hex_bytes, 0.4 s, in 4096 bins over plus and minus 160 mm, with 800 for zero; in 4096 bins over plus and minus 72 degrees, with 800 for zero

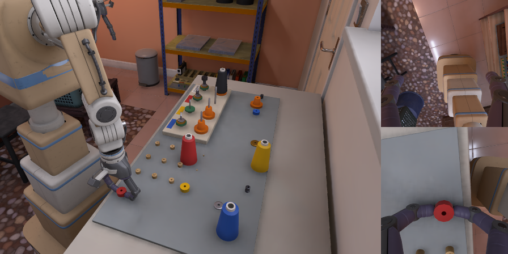R -195 611 495, 0 100 0, -86 0 51, 24, tips 0 -21 131, 0 19 131. L -426 423 1319, 0 100 0, 82 0 -58, 126, tips 0 75 146, 0 -74 147. Base. Camera 1480, 0 60 80, 100 0 0

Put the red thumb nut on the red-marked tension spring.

800800800800800800F1680081A7DF8007CA7C8800800800800800800000800800800800800800800800800
